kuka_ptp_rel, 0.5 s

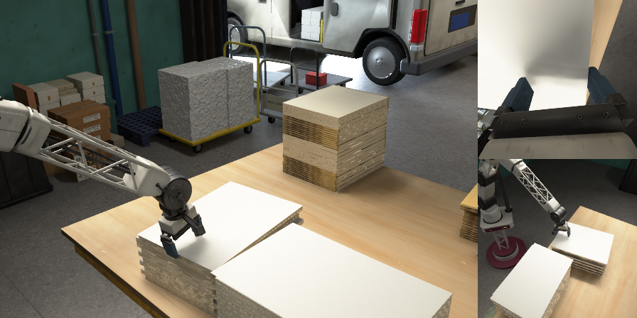R joints -41 25 4 98 4 41 -104, 706 609 973, 12 16 -98, -59 -78 -20, 94. Camera 920 -603 1765, -4 91 -41, 100 3 -3

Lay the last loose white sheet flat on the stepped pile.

PTP_REL {A1 1.13, A2 -5.84, A3 0.12, A4 3.62, A5 -1.16, A6 -6.76, A7 8.28}
